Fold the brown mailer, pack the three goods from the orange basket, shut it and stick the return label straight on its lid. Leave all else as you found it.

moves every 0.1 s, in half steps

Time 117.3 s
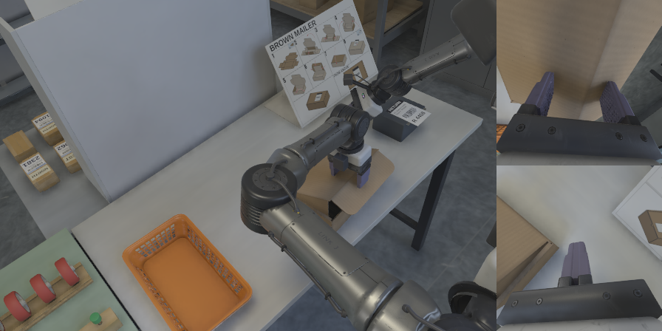C547 R545711487430571506490482598000e638629454 L541711428505600495573493432068e491649366

R453512491500472474500e421500492 L500500500500500500508
R453516483498472474500e427512491 L498492500
R452518473498472474500e431520491 L498486502
R453522463500474476500e435524491 L498482504
R455524455500472476500e439528488 L500482502
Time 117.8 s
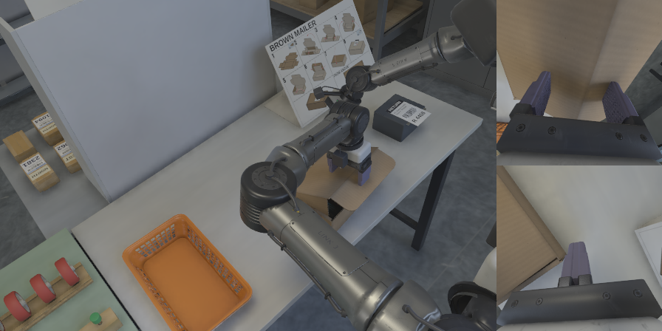C547 R533715481449585489462488592000e619633452 L541708429505600495573493432077e491648366

R456526451500472474500e439534486 L502480502
R456524449500472474500e435534483 L500480502
R456524449498472476500e434536479 L500480504
R456524449498472476500e434548477 L500482502
R456526449500472476500e432552471 L500482502
